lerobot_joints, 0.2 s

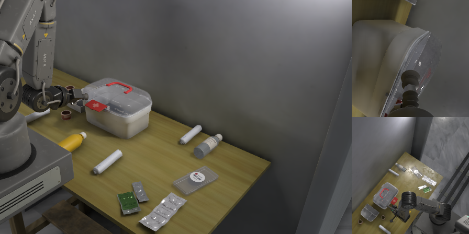R joints -26 51 11 135 35 -78 50, 471 176 852, 94 0 -35, 29 57 77, 0. Torso joints 497. Base. Camera -257 -699 1443, 71 49 -51, 59 -80 6
{"j1.pos": -25.6, "j2.pos": 50.7, "j3.pos": 11.4, "j4.pos": 134.8, "j5.pos": 34.7, "j6.pos": -78.4, "j7.pos": 50.4, "grip.pos": 0, "t1.pos": 496.9, "forward.pos": 0.0, "left.pos": 0.0, "turn_left.pos": 0.0}

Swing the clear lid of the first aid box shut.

{"j1.pos": -25.6, "j2.pos": 50.6, "j3.pos": 11.3, "j4.pos": 135.0, "j5.pos": 34.0, "j6.pos": -78.4, "j7.pos": 50.5, "grip.pos": 100, "t1.pos": 496.9, "forward.pos": 0.0, "left.pos": 0.1, "turn_left.pos": 0.0}
